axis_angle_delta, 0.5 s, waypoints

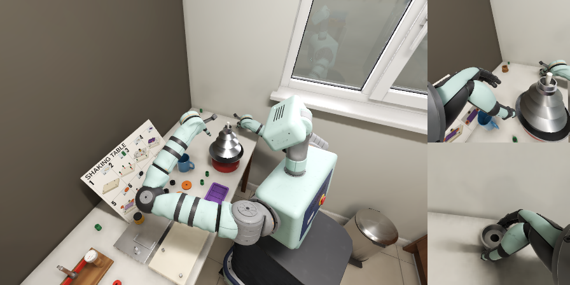R 597 -457 17, 56 -3 -83, -5 -100 0, 61, tips 13 1 105, 17 75 105, 4 75 105. L 489 6 314, -13 -51 -85, -96 29 -3, 61, tips 13 -2 105, 18 -76 106, 4 -76 105. Base. Camera -19 501 898, 49 -54 -69, -73 -68 0

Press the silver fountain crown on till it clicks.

right position: 0.0 0.0 -0.1; rotation: 0.85 0.43 0.32 0.1; gripper: 4.6; thumb: -0.1 0.6 0.0; index: 0.0 -1.1 0.0; middle: -0.1 -0.8 0.0
left position: 0.0 0.0 0.0; rotation: 0.88 0.42 -0.22 0.1; gripper: 6.2; thumb: 0.0 0.0 0.0; index: 0.0 0.0 0.0; middle: 0.0 0.0 0.0
base: 0.0 0.0 0.0
